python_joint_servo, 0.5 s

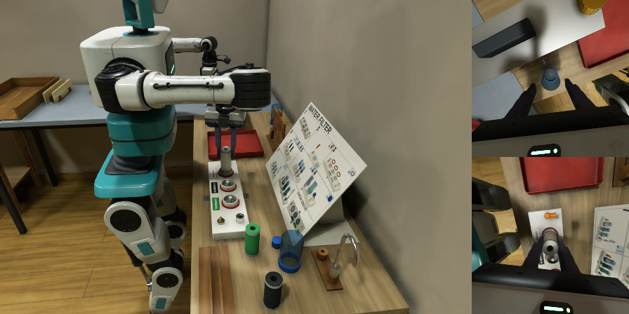R joints 96 20 -105 122 -92 76 25, 308 -40 111, 0 0 -100, 97 -24 0, 37. L joints 120 108 -120 130 -98 94 10, 267 437 131, 0 0 -100, -23 -97 0, 76. Torso joints 392. Base. Camera 260 -941 648, 8 85 -52, 100 -9 0
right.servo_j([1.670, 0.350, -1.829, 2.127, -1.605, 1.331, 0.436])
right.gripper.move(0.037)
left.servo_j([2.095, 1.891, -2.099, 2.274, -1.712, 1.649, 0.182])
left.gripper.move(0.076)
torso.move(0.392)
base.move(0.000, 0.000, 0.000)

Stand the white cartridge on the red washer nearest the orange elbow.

right.servo_j([1.644, 0.348, -1.852, 2.122, -1.644, 1.311, 0.441])
right.gripper.move(0.057)
